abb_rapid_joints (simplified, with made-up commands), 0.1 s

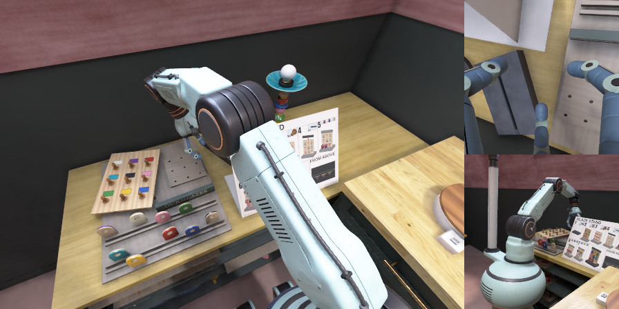R joints -15 46 58 -17 90 -48, 545 76 168, -27 -34 -90, 35 83 -42, 75, tips 0 -52 147, 37 21 147, -36 21 147. Torso joints 270. Base. Camera 45 180 697, 61 -25 -75, -38 -92 0
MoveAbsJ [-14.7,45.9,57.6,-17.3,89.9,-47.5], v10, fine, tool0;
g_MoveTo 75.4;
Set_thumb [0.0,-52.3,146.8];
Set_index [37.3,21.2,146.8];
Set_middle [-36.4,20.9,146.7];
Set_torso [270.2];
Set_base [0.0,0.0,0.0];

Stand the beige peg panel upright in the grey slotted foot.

MoveAbsJ [-20.1,46.1,57.1,-22.1,96.3,-52.9], v300, fine, tool0;
g_MoveTo 55.0;
Set_thumb [0.0,-42.2,146.8];
Set_index [26.2,15.2,146.8];
Set_middle [-25.4,14.9,146.7];
Set_base [0.1,0.1,0.0];
